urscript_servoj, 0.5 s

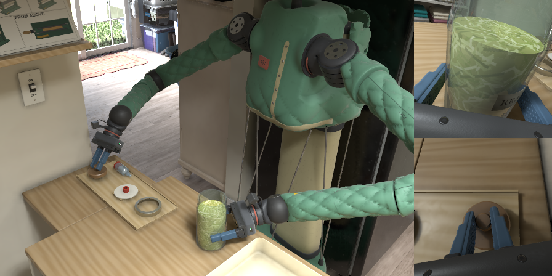R joints 34 50 -48 114 -145 58 33, 790 -229 51, 66 25 -71, 36 -93 0, 21. L joints 53 74 -96 127 -52 -38 -61, 644 297 61, 89 -41 -19, -42 -91 0, 91. Torso joints 751. Base. Camera 1210 1044 874, -52 -71 -48, -81 58 2
servoj([0.5954, 0.8712, -0.8407, 1.9925, -2.5353, 1.0162, 0.5832]) # right
rq_move(207) # right
servoj([0.9257, 1.2992, -1.6747, 2.2118, -0.9142, -0.6557, -1.0714]) # left
rq_move(43) # left
set_torso([0.751])
set_base([0.000, 0.000, 0.0000])

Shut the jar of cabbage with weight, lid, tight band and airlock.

servoj([0.7297, 0.8579, -0.8324, 2.0947, -2.4007, 1.1625, 0.5465]) # right
rq_move(254) # right
servoj([0.9266, 1.2993, -1.6747, 2.2122, -0.9116, -0.6550, -1.0729]) # left
rq_move(93) # left
